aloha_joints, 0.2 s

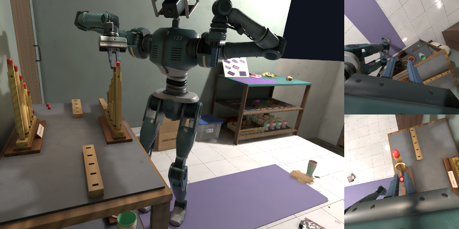R joints 113 41 -99 111 -84 59 24, 478 -58 324, 36 41 -84, 75 -66 0, 15. L joints 111 75 -77 123 -65 114 -35, 316 315 365, 0 0 -100, 100 2 0, 31. Torso joints 427. Base. Camera 1231 541 456, -87 -37 -33, -42 90 8
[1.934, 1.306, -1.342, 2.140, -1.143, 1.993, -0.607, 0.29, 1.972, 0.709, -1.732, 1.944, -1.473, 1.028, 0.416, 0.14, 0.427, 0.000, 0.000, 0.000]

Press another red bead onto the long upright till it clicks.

[1.934, 1.306, -1.342, 2.141, -1.143, 1.993, -0.607, 0.29, 1.971, 0.710, -1.733, 1.945, -1.474, 1.028, 0.417, 0.00, 0.428, 0.000, 0.000, 0.000]
